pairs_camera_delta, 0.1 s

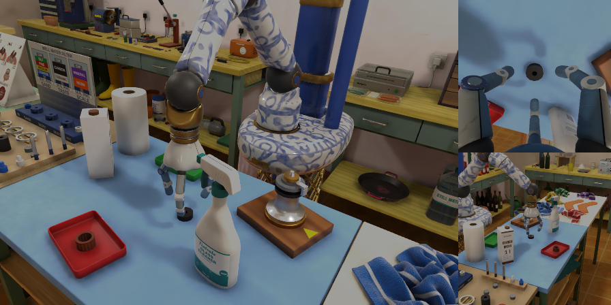R -101 103 749, -6 89 46, 84 29 -46, 77, tips 0 -46 146, 41 23 147, -40 23 147. Base. Camera 502, 6 -88 -47

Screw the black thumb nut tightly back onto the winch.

position x=-1 y=+10 z=+5 grip=-18 thumb thumb_x=+0 thumb_y=+11 thumb_z=+0 index index_x=-10 index_y=-6 index_z=+0 middle middle_x=+10 middle_y=-6 middle_z=+0 | base forward=+0 left=+0 turn_left=+0.0
